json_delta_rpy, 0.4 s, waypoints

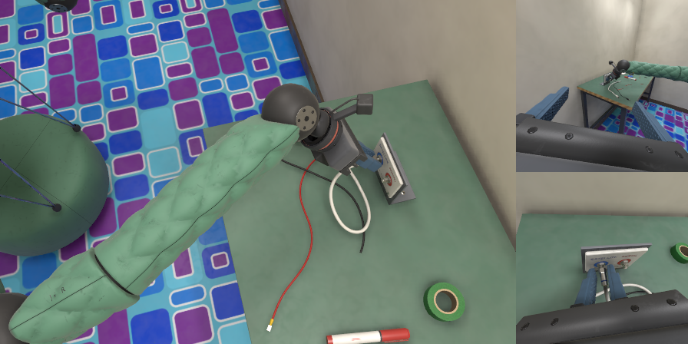R 939 -581 63, 69 -28 -67, -7 -94 32, 20. L 646 -32 252, 55 -83 -7, -82 -52 -22, 110. Base. Camera 651 -826 731, 12 39 -91, 95 -30 0

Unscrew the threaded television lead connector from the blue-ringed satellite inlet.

{"right": {"position": {"x": 0.2, "y": -2.6, "z": -0.7}, "rotation": {"roll": 34.8, "pitch": -2.6, "yaw": -0.7}}, "left": {"position": {"x": 0.4, "y": 0.1, "z": -0.2}}, "base": {"forward": 0.1, "left": 0.0, "turn_left": 0.0}}
